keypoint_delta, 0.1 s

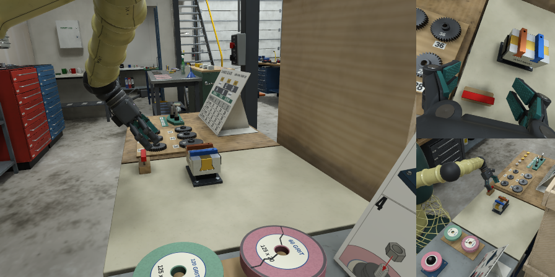R -186 258 827, 55 83 13, 23 0 -97, 101. Camera 357, -1 30 95, 100 3 0

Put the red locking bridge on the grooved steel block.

R483516497500501496498501504
